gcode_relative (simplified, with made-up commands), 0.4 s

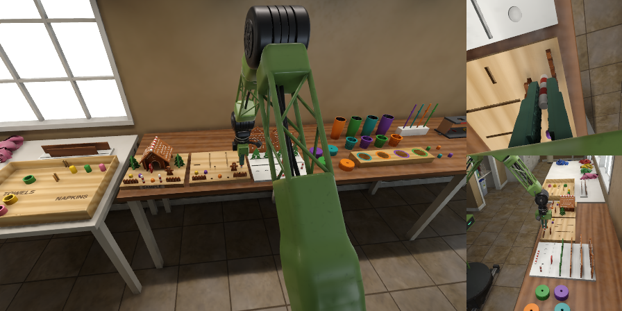R 850 55 83, 0 -1 -100, -100 0 0, 10. Base. Camera 27 185 757, 80 -9 -60, -11 -99 0

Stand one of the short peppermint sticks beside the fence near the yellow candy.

G91 G1 X-8.8 Y91.4 Z3.7 A0.0 B0.0 C0.0 S6.5
